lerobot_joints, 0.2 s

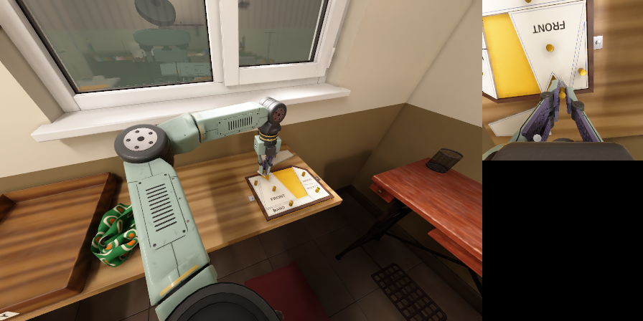R joints -24 108 88 98 72 90 -72, 682 -231 67, -1 1 -100, 4 100 1, 10. Torso joints 578. Base. Head -14 40. Camera 239 -21 517, 74 -19 -64, -25 -97 0
{"j1.pos": -23.5, "j2.pos": 107.9, "j3.pos": 88.4, "j4.pos": 97.7, "j5.pos": 71.9, "j6.pos": 89.9, "j7.pos": -72.3, "grip.pos": 8, "t1.pos": 577.8, "forward.pos": 0.0, "left.pos": 0.0, "turn_left.pos": 0.0, "pan.pos": -14.4, "tilt.pos": 40.1}

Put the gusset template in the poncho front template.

{"j1.pos": -21.6, "j2.pos": 107.4, "j3.pos": 90.0, "j4.pos": 96.6, "j5.pos": 72.6, "j6.pos": 88.1, "j7.pos": -78.1, "grip.pos": 0, "t1.pos": 577.8, "forward.pos": 0.0, "left.pos": 0.0, "turn_left.pos": 0.0, "pan.pos": -14.4, "tilt.pos": 40.1}
